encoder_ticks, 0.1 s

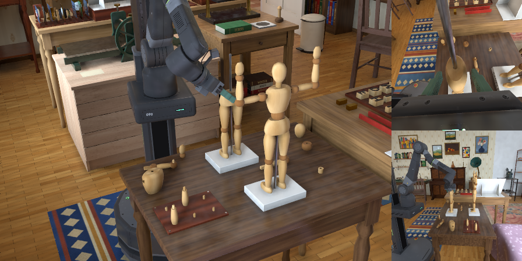R joints -6 35 86 49 73 -117, 495 164 1006, -15 71 -69, 98 20 0, 64. Torso joints 466. Base. Camera 1894 -256 1638, -87 19 -46, 24 97 -5
1982,2450,3023,2608,2881,717,64,466,0,0,2048

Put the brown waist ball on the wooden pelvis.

2003,2416,3002,2585,2930,747,64,466,0,0,2048
